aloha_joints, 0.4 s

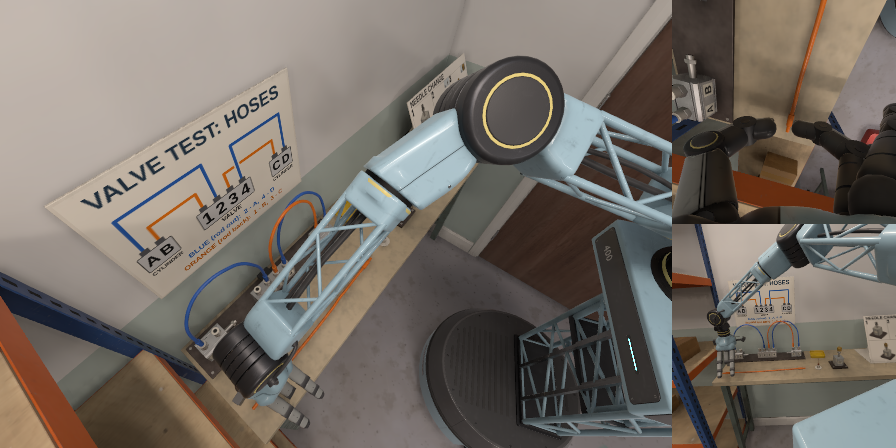R joints 0 68 45 80 118 -51 75, 805 346 81, 13 0 -99, -97 20 -13, 18, tips 0 -22 158, 30 125 157, 0 20 160, -30 125 157. Torso joints 619. Camera 624 401 831, 16 -55 -82, -96 -30 1
[-0.001, 1.184, 0.787, 1.391, 2.061, -0.896, 1.310, 0.12, 0.000, -0.022, 0.158, 0.030, 0.125, 0.157, 0.000, 0.020, 0.160, -0.030, 0.125, 0.157, 0.619]

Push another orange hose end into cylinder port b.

[-0.061, 1.320, 0.822, 1.191, 2.159, -1.031, 1.212, 0.12, 0.000, -0.022, 0.158, 0.030, 0.124, 0.157, 0.000, 0.020, 0.161, -0.030, 0.125, 0.157, 0.619]
